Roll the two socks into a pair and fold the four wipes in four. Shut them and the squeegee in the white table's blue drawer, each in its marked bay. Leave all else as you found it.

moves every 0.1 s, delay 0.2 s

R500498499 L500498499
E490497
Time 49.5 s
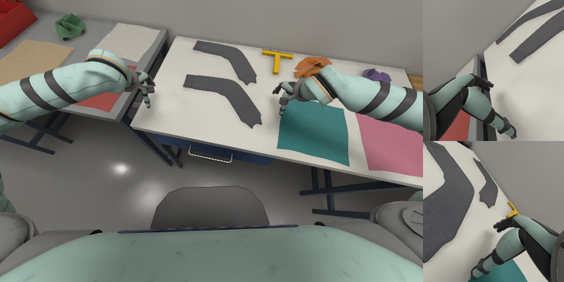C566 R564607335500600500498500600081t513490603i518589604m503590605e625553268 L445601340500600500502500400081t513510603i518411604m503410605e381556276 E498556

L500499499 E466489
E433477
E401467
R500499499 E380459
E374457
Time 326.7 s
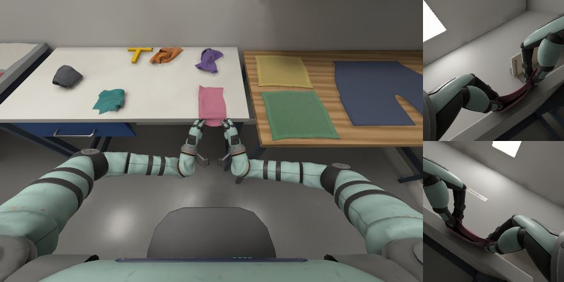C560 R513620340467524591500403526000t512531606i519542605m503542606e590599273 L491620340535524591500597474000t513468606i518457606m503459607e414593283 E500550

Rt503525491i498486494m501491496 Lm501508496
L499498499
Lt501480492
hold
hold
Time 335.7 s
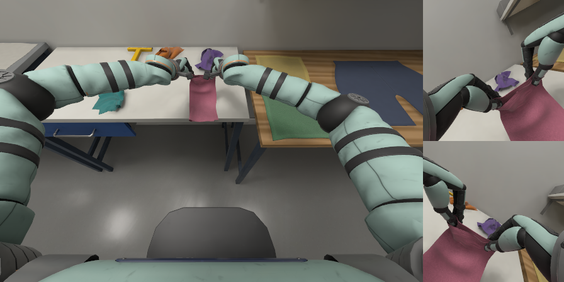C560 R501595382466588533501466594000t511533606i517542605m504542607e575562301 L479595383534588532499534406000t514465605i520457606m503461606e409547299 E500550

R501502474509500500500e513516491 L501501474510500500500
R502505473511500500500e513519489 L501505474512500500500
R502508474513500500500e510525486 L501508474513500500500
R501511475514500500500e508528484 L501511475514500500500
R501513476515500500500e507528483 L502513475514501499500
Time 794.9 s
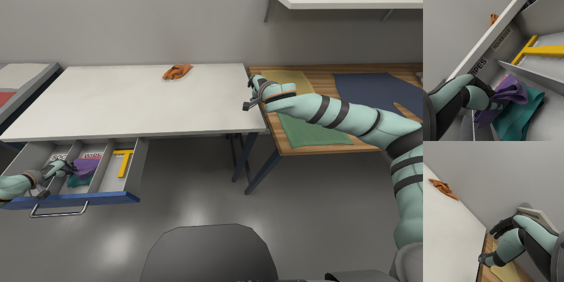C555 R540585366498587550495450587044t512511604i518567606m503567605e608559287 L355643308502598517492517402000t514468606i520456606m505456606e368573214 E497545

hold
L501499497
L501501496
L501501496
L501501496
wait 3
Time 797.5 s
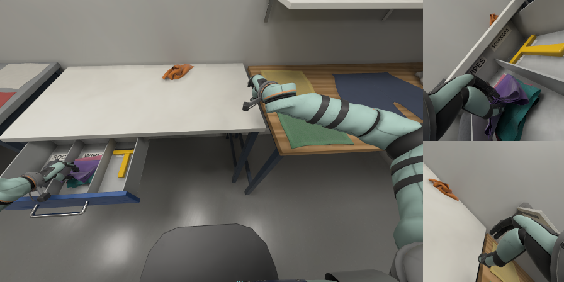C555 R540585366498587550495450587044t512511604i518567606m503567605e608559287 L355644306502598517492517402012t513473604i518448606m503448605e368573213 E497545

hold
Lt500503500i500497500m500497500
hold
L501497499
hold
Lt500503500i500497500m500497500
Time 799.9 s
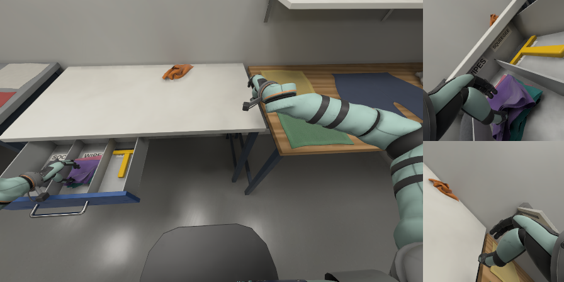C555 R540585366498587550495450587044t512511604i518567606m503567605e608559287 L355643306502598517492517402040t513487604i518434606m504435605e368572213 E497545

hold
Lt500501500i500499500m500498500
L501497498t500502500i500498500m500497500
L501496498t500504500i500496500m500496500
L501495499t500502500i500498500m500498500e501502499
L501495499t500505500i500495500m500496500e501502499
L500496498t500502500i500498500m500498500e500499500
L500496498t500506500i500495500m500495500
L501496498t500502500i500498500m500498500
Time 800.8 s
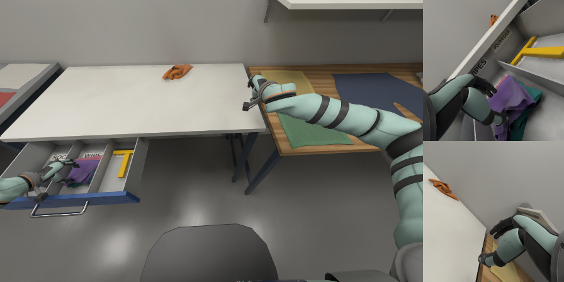C555 R540586366498587550495450587044t512511604i518567606m503567605e608559287 L355642306502598517492517402047t513490605i518431606m504430605e368572212 E497545

L501496499t500506500i500494500m500494500
L501495499t500503500i500497500m500497500
L501495499t500506500i500494500m500494500
L501496498t500503500i500497500m500497500
L501496498t500506500i500495500m500494500
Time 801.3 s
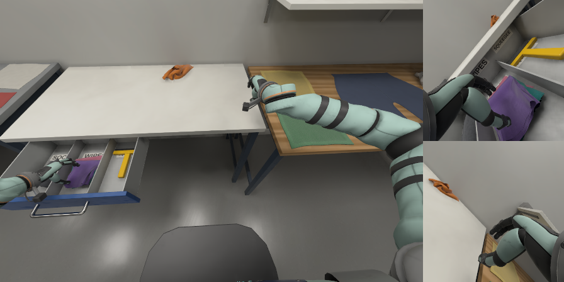C555 R540586366498587550495450587044t512511604i518567606m503567605e608559287 L355641306502598517492517402060t513497605i518424606m503424605e368571212 E497545

L501495499t500504500m500497500
Lt500504500i500496500m500496500
L501497499
hold
Lt500501500
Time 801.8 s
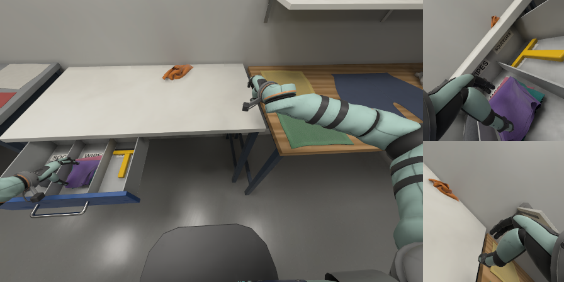C555 R540586366498587550495450587044t512511604i518567606m503567605e608559287 L355640305502598517492517402073t512503605i518418606m503418605e368570211 E497545

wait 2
L500493499
L500486499
L501480499
L501476500
L501475500
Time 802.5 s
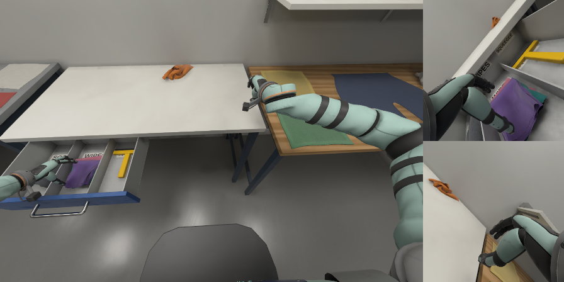C555 R540586366498587550495450587044t512511604i518567606m503567605e608559287 L355636305502598517492517402076t512505605i518416606m503417605e367568211 E497545

L502475500
L502475502501500500500
L501476503502500500500
L502476504502500500500
L503476504502500500500
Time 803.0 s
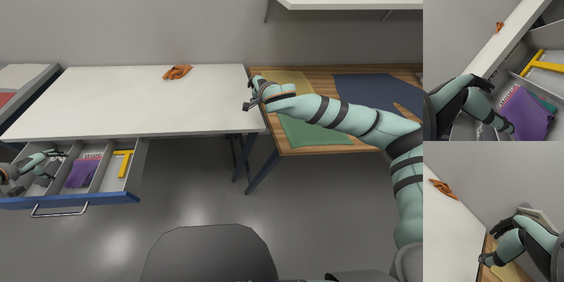C555 R540586366498587550495450587044t512511604i518567606m503567605e608559287 L355624306501598518492518402076t512505605i518416606m503417605e365557210 E497545

L503480504
L502487503501500500500
L501492501
hold
hold
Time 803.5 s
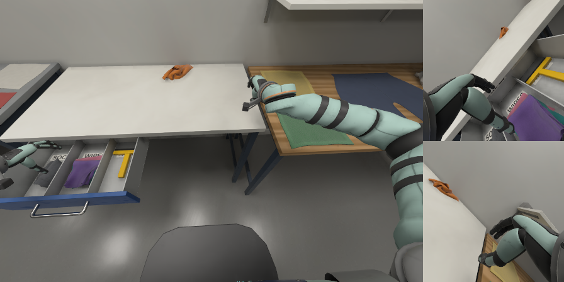C555 R540586366498587550495450587044t512511604i518567606m503567605e608559287 L356615309502598521492521402076t512505605i518416606m503417605e365551210 E497545

hold
L502498500501500500500
L507496505503501499500
L515493514508502497500
L525489524513503495500e500514507
L534483533517503493500e500514512
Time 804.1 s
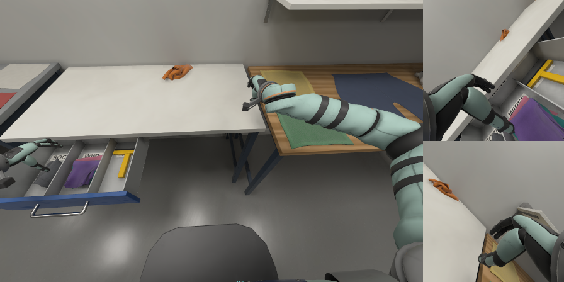C555 R540586366498587550495450587044t512511604i518567606m503567605e608559287 L358614311503597524492524403076t512505605i518416606m503417605e365552210 E497545

L540477539521502491500e500517517
L546471544523501489500e501521522
L550468546523498489500
L552466546521496489500e504523533
L554468543516494489500e506522538
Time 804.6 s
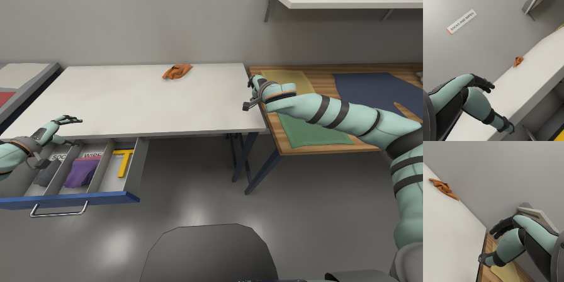C555 R540585366498587550495450587044t512511604i518567606m503567605e608559287 L379602333519581556496558418076t512505605i518416606m503417605e365560217 E497545

L557473538510493490500e509518544
L560479532503493493500e511513547
L563486525496495497500e513507549
L565493516490498501500
L563497506487502505500
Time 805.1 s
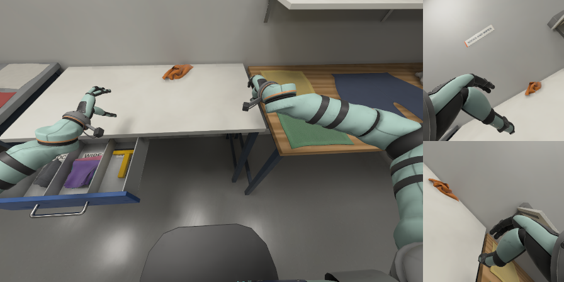C555 R540586365498587550495450587044t512511604i518567606m503567605e608559287 L410589355523565572516571431076t512505605i518416606m503417605e369569239 E497545

L558501497485505510500
L551502491485506513500e515485537
L542503487486507513500e514483532
L532503486488507512500e511486524
L522502487491506510500e509489517
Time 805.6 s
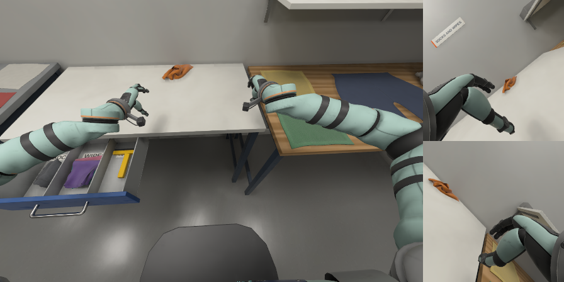C555 R540586365498587550495450587044t512511604i518567606m503567605e608559287 L441590355514584553502553415076t512505605i518416606m503417605e376566262 E497545

L512500491495504507500
L505499496
hold
L500498499499500500500
hold
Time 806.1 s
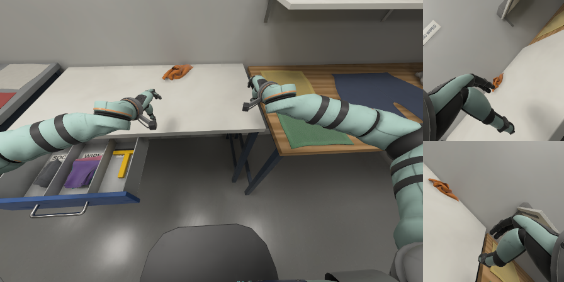C555 R540586365498587550495450587044t512511604i518567606m503567605e608559287 L449592350505590542489543410076t512505605i518416606m503417605e380561270 E497545

hold
B503501500
B511503500
B521506500
B531509500
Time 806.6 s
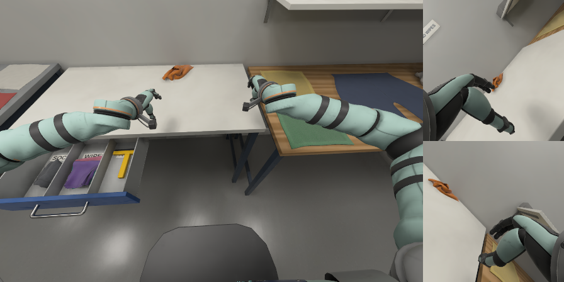C555 R540585366498587550495450586044t512511604i518567606m503567605e608560287 L449591350505591542488542410076t512505605i518416606m503417605e380561270 E497545

B540512499
B547514499
B553516500
B557517500
B560517499
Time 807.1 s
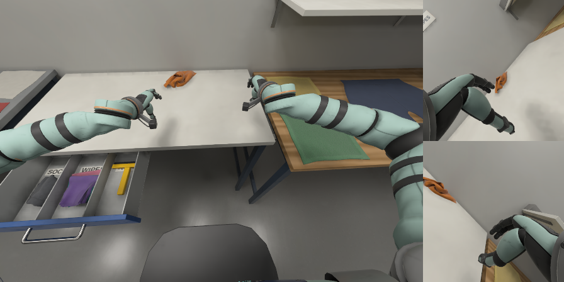C555 R540586366498587550495450587044t512511604i518567606m503567605e608560284 L449592350505591541489542410076t512505605i518416606m503417605e382561268 E497545

B560517499
B559518500
B556517500
B552515499
B546513499
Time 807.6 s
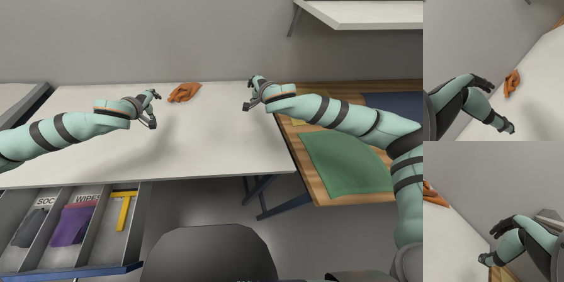C555 R540586365498587550495450587044t512511604i518567606m503567605e609559283 L449592350505591541489542410076t512505605i518416606m503417605e382560266 E497545

B539512500
B530509500
B520506500
B510503500
hold
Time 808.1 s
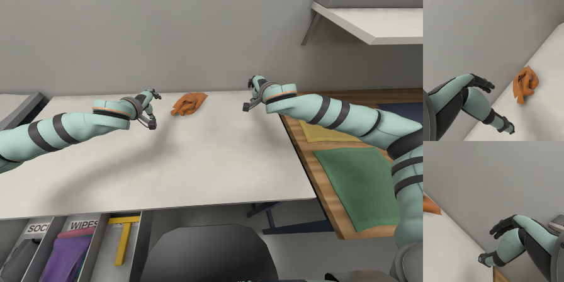C555 R540586364498587550495450587044t512511604i518567606m503567605e609559284 L449592349505591541489542410076t512505605i518416606m503417605e381560267 E497545

hold
hold
hold
hold
hold
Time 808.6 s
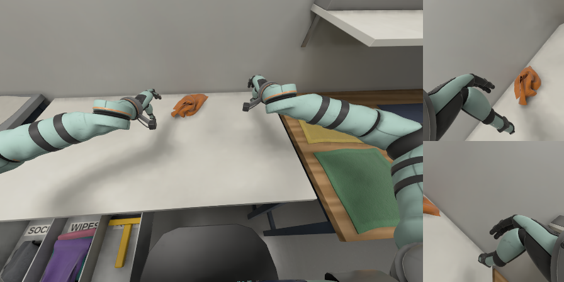C555 R540585366498587550495450586044t512511604i518567606m503567605e608559287 L449591350505591542489542410076t512505605i518416606m503417605e380560271 E497545

hold
hold
hold
hold
hold
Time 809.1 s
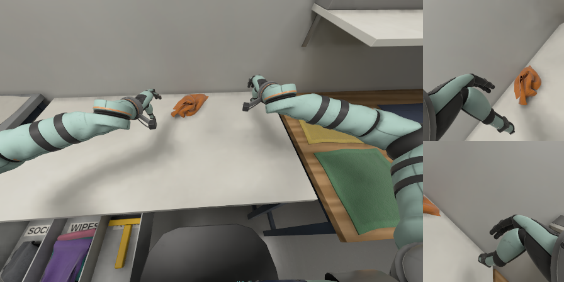C555 R540586365498587550495450587044t512511604i518567606m503567605e608559287 L449591350505591542489542410076t512505605i518416606m503417605e380560270 E497545

hold
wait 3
R499498499 Li500499500
R491499497499499500500 L496499500500501500500t500498500i499500500m500501500
R481499494498498500500 L492499501499502500500t500490502i499505501m500503500
R471500492497496499500 L487499502499504500500t500497500i500503500
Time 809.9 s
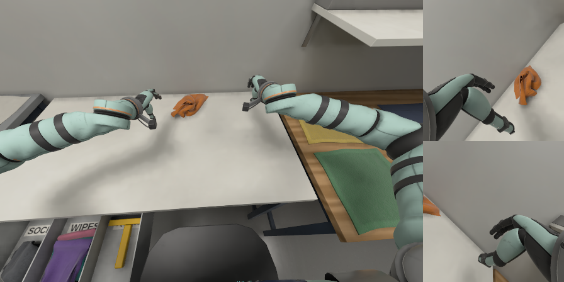C555 R540586365498587550495450587044t512511604i518567606m503567605e608559287 L449592350505591542489542410077t512505605i518416606m503417605e380560270 E497545

R465501492497495499500 L485500503498505500500t500498499i500502499m500505500
R463502492496495500500e475503516 L485501503498505501500i500501499
R463504493496495500500e474502516 L485501504498504501500t500498499i500503499m500505500
R463504494496495499500 L486501505498504500500t500497500i500504500
R463504495496495499500 L487501506498505500500t500492501i500505501
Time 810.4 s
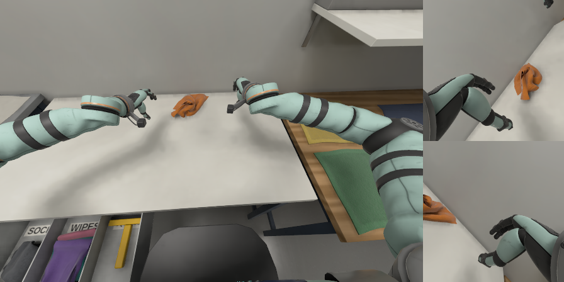C555 R524587362495589544489455589044t512511604i518567606m503567605e598562293 L442593352508592539482539410067t513500605i518420605m503422605e377556266 E497545

R464505496496495500500 L488501506499505501500t501478499i500513500m500507499
R465506496496495500500 L489502506499505501500t500496500i500504500m500505500
R465506496496495500500e472501509 L490503506498505500500t500501499i500502499
R465506497496495500500e471499508 L490503507498505500500t500503500i500499500m500501500
R466507499496494499500e470499507 L491503508498505501500i500501500m500501500
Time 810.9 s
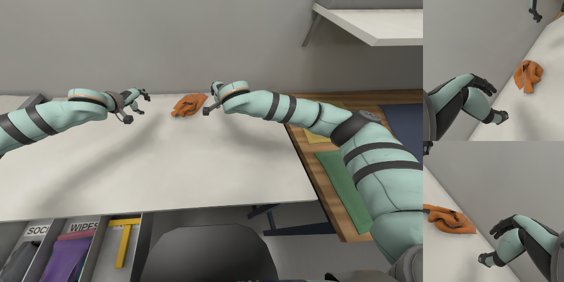C555 R503591360493593537480463591044t512511604i518567606m503567605e583564300 L435594355510593535473536411043t513485605i517431606m503429605e375552264 E497545

R466508500495493498500 L492504508497505501500t500499500i500502500m500502500
R467510502494493498500 L493504509498505501500t500496500i500503500
R467511504494493498500 L493504511498505501500t499500500m500502500
R467512506494493498500 L494505511498505501500t500496500i500502500
R467513508494493498500 L494505512498505501500t499500500m500502500
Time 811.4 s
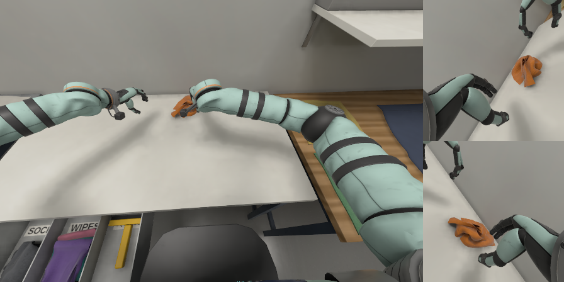C555 R484597360492596526468473591044t512511604i518567606m503567605e566563304 L430598360512595529464532412045t513488604i517431605m504431605e377549266 E497545

R468514509495493498500 L494506513498504502500t500497500i500502500m500501500
R470515510495493498500 L496507512498504502500t500501500m500502500
R476511509496494499500 L498505510498504501500
R485507506497496500500 L499502506499503501500t500501500
R493502502499498500500 L500500502
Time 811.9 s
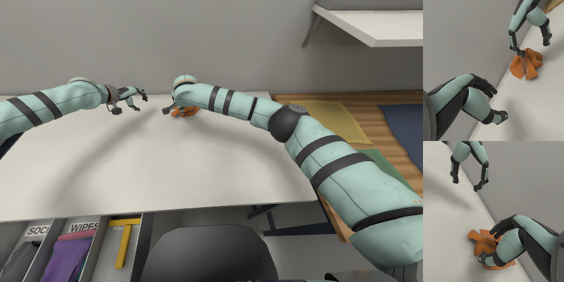C555 R465605365494599514455485588044t512511604i518567606m503567605e545563304 L426602368512596524456527414040t513486605i517434605m504433605e381550272 E497545

hold
hold
hold
R502499499
hold
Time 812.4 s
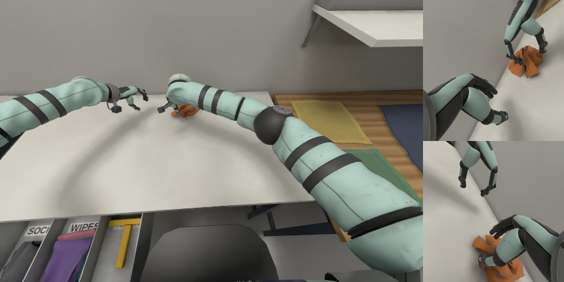C555 R460608367494599511452488587044t512511604i518567606m503567605e538562302 L426603370512597523453526415040t512487605i517434605m504434605e382552274 E497545

hold
R503499498
hold
R502498499
hold
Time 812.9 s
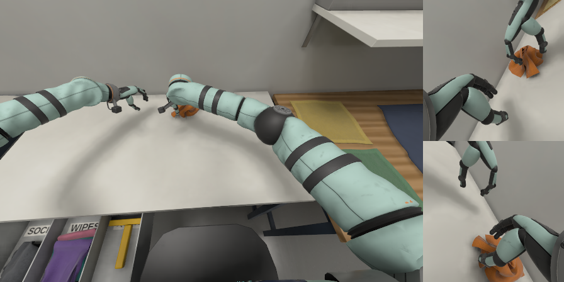C555 R461608367494599511452488587044t512511604i518567606m503567605e538562302 L426603370512597523453526415040t512487605i517434605m504434605e382552273 E497545

hold
R499500500
R497503502499501500500t501501500
R496506504498501499500
R495508506i500499500m500499500
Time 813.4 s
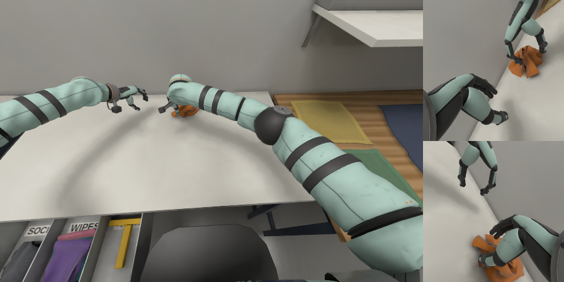C555 R461608367494599511452488587044t512511604i518567606m503567605e538562302 L426603370512597523453526415040t512487605i517434605m504434605e382552273 E497545

R495509505498501499500
R497510503
R499510502
R500510501
R502508499
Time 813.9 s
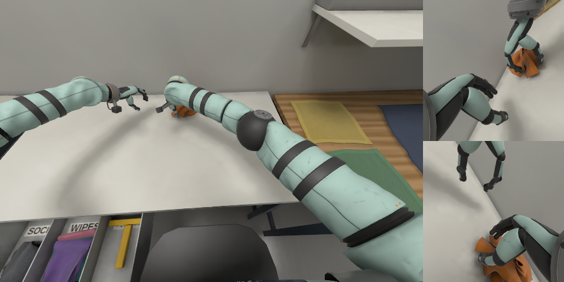C555 R458614370496600507453492588042t513512604i518567606m503567605e526562297 L426603370512597523453526415040t512487605i517435605m504434605e383552273 E497545

R503505497
R503502497
hold
hold
hold
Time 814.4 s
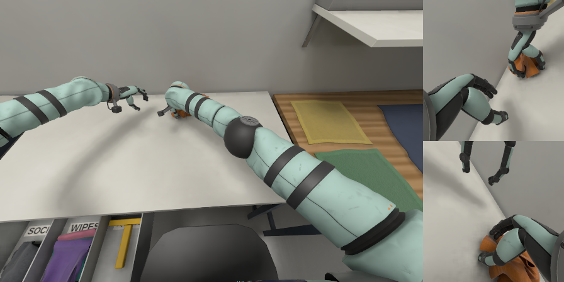C555 R457619371496600507453492588042t513512604i518567606m503566605e518562293 L426603370512597523453526415040t512487605i517435605m504434605e383552273 E497545

hold
Rt500503500i500498499m500499499
Rt500507499i499495499m500497499
Rt500504500i500497500m500496500
Rt500503500i500497500m500499500
Rt500500501i500499500m500499500
Rt500503500i500498500m500499500
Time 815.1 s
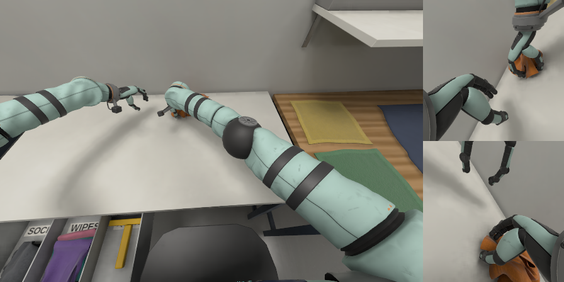C555 R457619371496600507453492588034t513516604i518563605m503564605e518562293 L426603370512597523453526415040t512487605i517435605m504434605e383552273 E497545

Rt500507499i500495500m500497500
Rt499500500i500501500m500499500
Rt500504500i500498500m500499500
Rt500508499i500495499m500497500
Rt501513497i500491498m500496499
Rt501511497i500492498m500495499
